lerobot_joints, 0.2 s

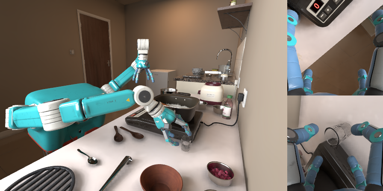R joints 119 29 -76 47 93 -58 -124, 747 -4 79, 55 39 -74, -83 28 -48, 68, tips 0 -41 123, 40 0 123, 0 40 123, -40 0 123. L joints 148 78 -85 94 -50 115 -35, 413 277 228, 0 0 -100, 0 -100 0, 126, tips 0 73 123, 73 0 123, 0 -73 123, -73 0 123. Torso joints 131. Camera 875 -490 360, -50 83 -25, 86 51 0
{"right_j1.pos": 118.6, "right_j2.pos": 29.4, "right_j3.pos": -75.7, "right_j4.pos": 47.4, "right_j5.pos": 93.1, "right_j6.pos": -57.8, "right_j7.pos": -124.1, "right_grip.pos": 54, "right_thumb_x.pos": 0.0, "right_thumb_y.pos": -41.3, "right_thumb_z.pos": 123.1, "right_index_x.pos": 40.0, "right_index_y.pos": 0.0, "right_index_z.pos": 123.0, "right_middle_x.pos": 0.0, "right_middle_y.pos": 40.2, "right_middle_z.pos": 123.0, "right_ring_x.pos": -40.2, "right_ring_y.pos": 0.0, "right_ring_z.pos": 123.0, "left_j1.pos": 147.8, "left_j2.pos": 77.7, "left_j3.pos": -85.0, "left_j4.pos": 93.7, "left_j5.pos": -49.7, "left_j6.pos": 115.5, "left_j7.pos": -34.6, "left_grip.pos": 100, "left_thumb_x.pos": 0.0, "left_thumb_y.pos": 72.7, "left_thumb_z.pos": 123.1, "left_index_x.pos": 72.8, "left_index_y.pos": 0.0, "left_index_z.pos": 123.1, "left_middle_x.pos": 0.0, "left_middle_y.pos": -72.8, "left_middle_z.pos": 123.1, "left_ring_x.pos": -72.8, "left_ring_y.pos": 0.0, "left_ring_z.pos": 123.1, "t1.pos": 130.7}

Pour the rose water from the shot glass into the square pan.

{"right_j1.pos": 117.8, "right_j2.pos": 26.6, "right_j3.pos": -77.4, "right_j4.pos": 42.8, "right_j5.pos": 94.7, "right_j6.pos": -55.6, "right_j7.pos": -126.6, "right_grip.pos": 44, "right_thumb_x.pos": 0.0, "right_thumb_y.pos": -37.5, "right_thumb_z.pos": 122.6, "right_index_x.pos": 34.7, "right_index_y.pos": 0.0, "right_index_z.pos": 122.5, "right_middle_x.pos": 0.0, "right_middle_y.pos": 34.9, "right_middle_z.pos": 122.5, "right_ring_x.pos": -35.0, "right_ring_y.pos": 0.0, "right_ring_z.pos": 122.5, "left_j1.pos": 147.7, "left_j2.pos": 77.6, "left_j3.pos": -85.1, "left_j4.pos": 93.7, "left_j5.pos": -49.7, "left_j6.pos": 115.4, "left_j7.pos": -34.6, "left_grip.pos": 100, "left_thumb_x.pos": 0.0, "left_thumb_y.pos": 72.7, "left_thumb_z.pos": 123.1, "left_index_x.pos": 72.8, "left_index_y.pos": 0.0, "left_index_z.pos": 123.1, "left_middle_x.pos": 0.0, "left_middle_y.pos": -72.8, "left_middle_z.pos": 123.1, "left_ring_x.pos": -72.8, "left_ring_y.pos": 0.0, "left_ring_z.pos": 123.1, "t1.pos": 131.0}
